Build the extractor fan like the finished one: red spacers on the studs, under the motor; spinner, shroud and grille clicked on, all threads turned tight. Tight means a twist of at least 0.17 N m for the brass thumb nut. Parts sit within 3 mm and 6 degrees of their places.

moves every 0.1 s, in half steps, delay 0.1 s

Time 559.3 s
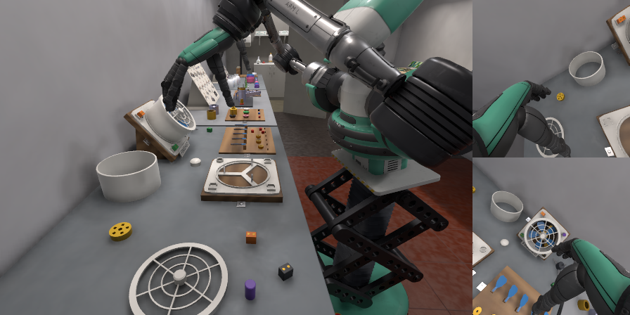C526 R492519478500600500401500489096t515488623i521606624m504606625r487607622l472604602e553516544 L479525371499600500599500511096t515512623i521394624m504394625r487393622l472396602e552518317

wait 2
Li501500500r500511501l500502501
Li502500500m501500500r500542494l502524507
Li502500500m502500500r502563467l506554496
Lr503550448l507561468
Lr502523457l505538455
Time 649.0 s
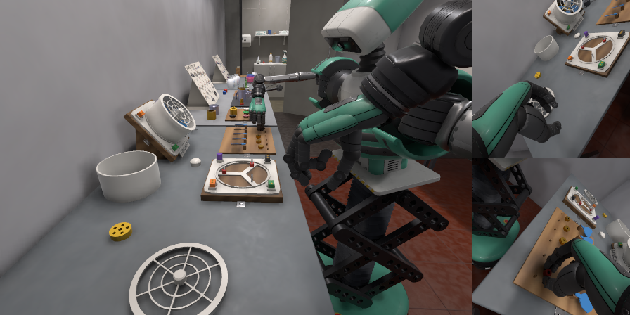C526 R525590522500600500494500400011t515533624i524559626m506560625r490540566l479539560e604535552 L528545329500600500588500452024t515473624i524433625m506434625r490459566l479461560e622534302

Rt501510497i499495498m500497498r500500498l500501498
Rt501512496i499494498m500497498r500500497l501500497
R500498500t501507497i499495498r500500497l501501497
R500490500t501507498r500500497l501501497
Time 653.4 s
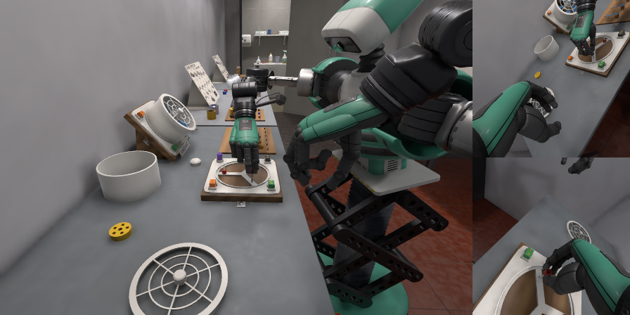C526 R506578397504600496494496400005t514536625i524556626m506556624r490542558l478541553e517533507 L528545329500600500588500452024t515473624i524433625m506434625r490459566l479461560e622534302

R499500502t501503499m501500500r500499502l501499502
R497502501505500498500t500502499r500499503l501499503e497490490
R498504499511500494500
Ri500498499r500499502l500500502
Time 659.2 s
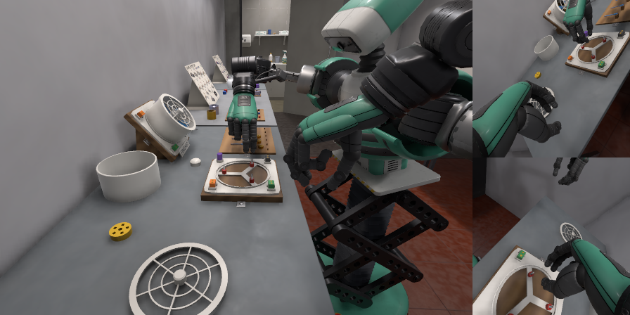C526 R504560402502600501493501400019t515530625i524564625m506563625r491540564l479539558e518523507 L528545329500600500588500452024t515473624i524433625m506434625r490459566l479461560e622534302

R455436577500526500500t500498500m500503500
R448454585500532500500i500502500r500500501e535482558
R445472592500532500500t500498500i500503500m500503500
R443484596502530501500t500498500i500502500
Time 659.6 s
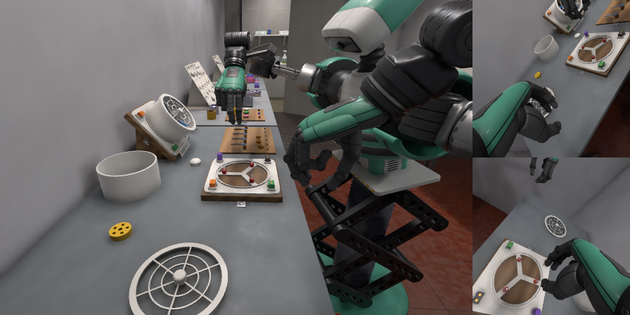C526 R495546417502600500477501403024t515527625i524566625m506566626r490540566l478539560e524520517 L528545329500600500588500452024t515473624i524433625m506434625r490459566l479461560e622534302

R443494598500530500500t500497500i500503500m500503500
R442496595500528500500
R442500595502528501500t500497500i500503500m500503500e535508542
R443500596502528501500m500502500e534506538
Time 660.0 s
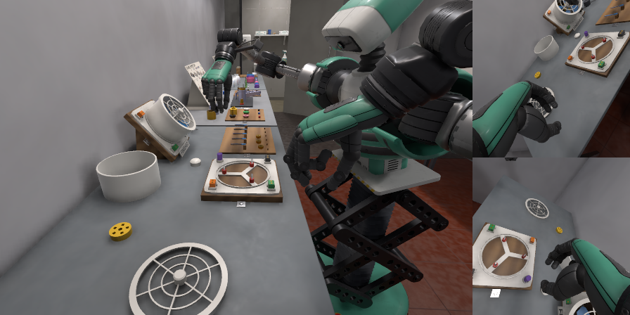C526 R483544437502600500456500410030t515525624i524569625m506569626r490540566l478539560e532521529 L528545329500600500588500452024t515473624i524433625m506434625r490459566l479461560e622534302

R443500598500528500500t500497500i500503500m500502500e530508532
R443500598500526500500e526506526
R441500597502526501500t500497500i500503500m500503500
R442498595501526503500i500501500m500502500
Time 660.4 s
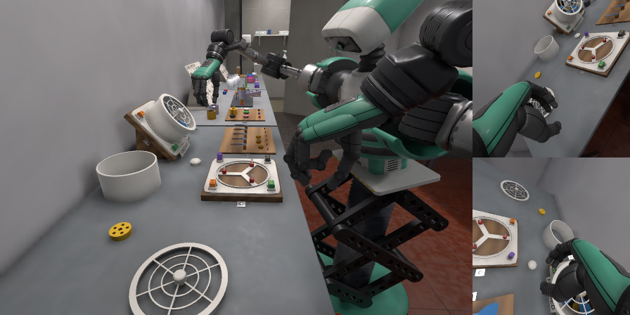C526 R472544457502600499439501420035t515522624i524572625m506572626r490540566l478539560e538523536 L528545329500600500588500452024t515473624i524433625m506434625r490459566l479461560e622534302

R442500595499528502500t500497500i500502500m500503500
R443500596500528500500
R443500596502528501500t500497500i500503500m500503500
R443500596502528501500i500502500e507494505
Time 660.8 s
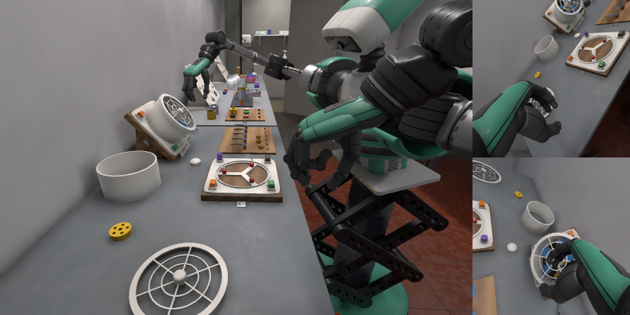C526 R460544477501600499425500434041t514519624i524575625m506575626r490540566l478539560e542525539 L528545329500600500588500452024t515473624i524433625m506434625r490459566l479461560e622534302

R443502596501528503500t501497500i500503500m500503500
R443504596501528503500m500501500
R444514594502530501500t500496500i500504500m500503500
R443528591500532500500t500498500i500502500m500502500
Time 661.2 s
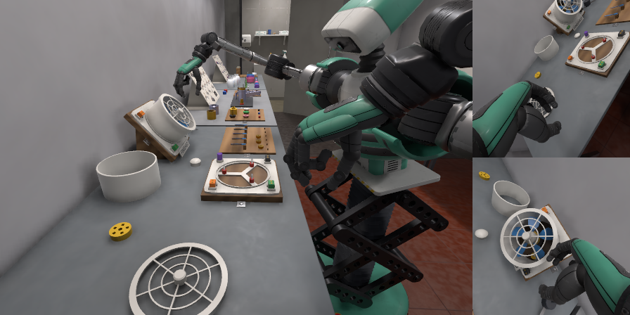C526 R448545498500600499413500450047t515516624i524578625m506578626r490540566l478539560e542524539 L528545329500600500588500452024t515473624i524433625m506434625r490459566l479461560e622534302

R449548583499530502500t500496500i500503500m500504500
R455566572501526503500
R463586558502516501500t500498500
R472596542e496524498
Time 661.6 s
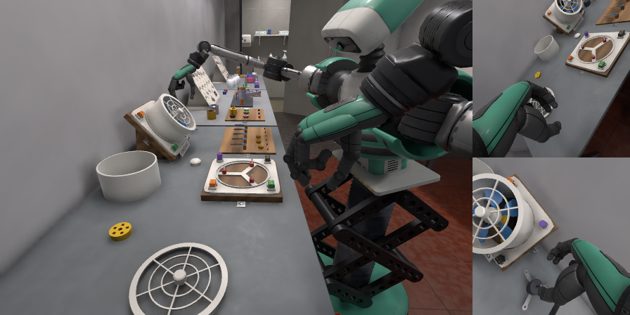C526 R438554515500600499405500469054t515512624i524581625m506582626r490540566l478539560e540527538 L528545329500600500588500452024t515473624i524433625m506434625r490459566l479461560e622534302

R483598525e501524503
R492588514e507524505
R498572506e505522504
R498550499
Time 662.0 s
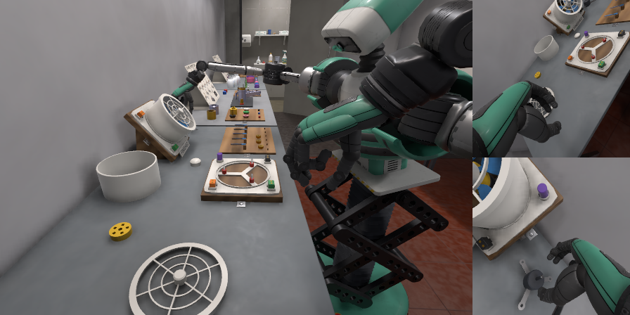C526 R434574522501600500404500472055t515512624i524581625m506582626r490540566l478539560e539532538 L528545329500600500588500452024t515473624i524433625m506434625r490459566l479461560e622534302

R501528498
hold
R500500500
hold
R500502500
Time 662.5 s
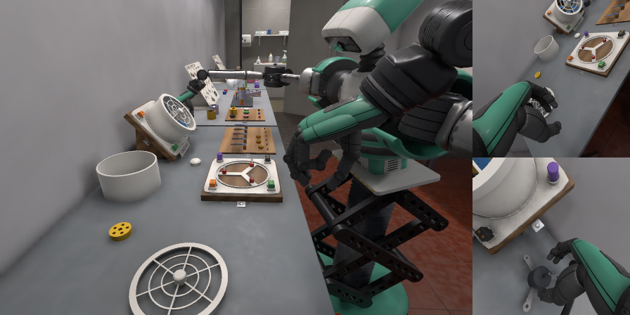C526 R434580522500600500404500472055t515512624i524581625m506582626r490540566l478539560e540534538 L528545329500600500588500452024t515473624i524433625m506434625r490459566l479461560e622534302

R501514503
R502530505
R502538505
R499534502499502502500
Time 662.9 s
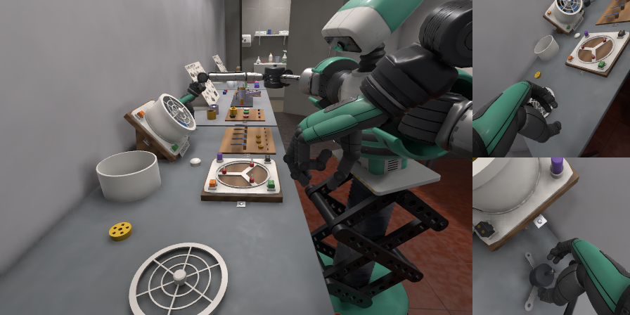C526 R434584523500600500404500472055t515512624i524581625m506582626r490540566l478539560e540535538 L528545329500600500588500452024t515473624i524433625m506434625r490459566l479461560e622534302

R500520500
hold
hold
Rt500503500i500497500m500497500
Rt500506500i500495500m500495500
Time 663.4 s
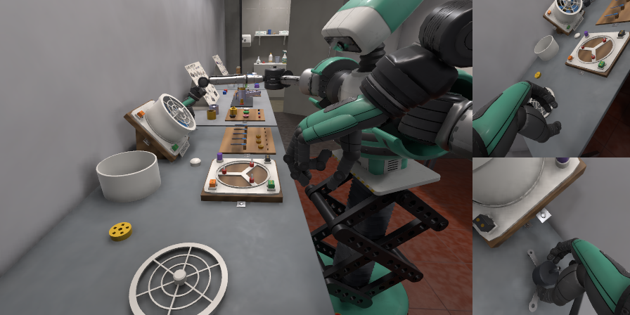C526 R434588523499600500404499472055t515512624i524581625m506582626r490540566l478539560e540537539 L528545329500600500588500452024t515473624i524433625m506434625r490459566l479461560e622534302

Ri500495500m500495500
Rt500505500i500495500m500494500
R500500500t500504500i500495500m500495500
Rt500499500
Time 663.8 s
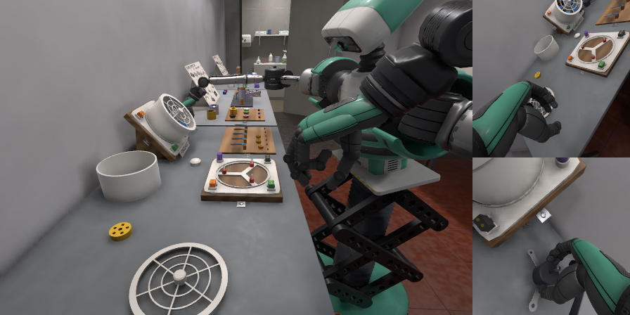C526 R434588523499600500404499472044t515517625i524576625m506576626r490540566l478539560e540537539 L528545329500600500588500452024t515473624i524433625m506434625r490459566l479461560e622534302

Rt501509498i499496499m500496498r500500499l501500499
Rt502521495i499491498m500491497r500500497l501500497
Rt502530492i499488497m500488496
Rt502528493i499487497r500500497l501500497
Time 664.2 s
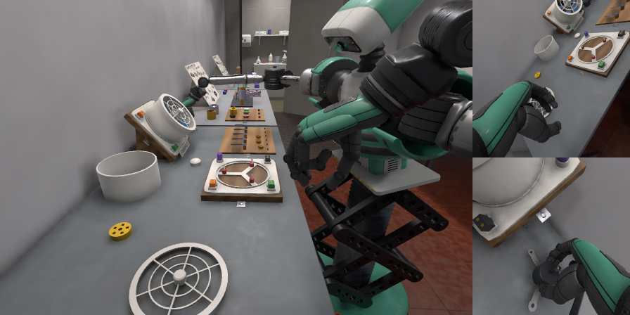C526 R434588523499600500404499472039t515519624i524574625m506573625r490540564l479539558e540537538 L528545329500600500588500452024t515473624i524433625m506434625r490459566l479461560e622534302

Rt502528493i498485497m500486496r500500497l501500498
Rt502527493l501500498
Rt502524494i498487498m499488497r500500497l500500498
Rt502521495i499489498m499490497l500500498
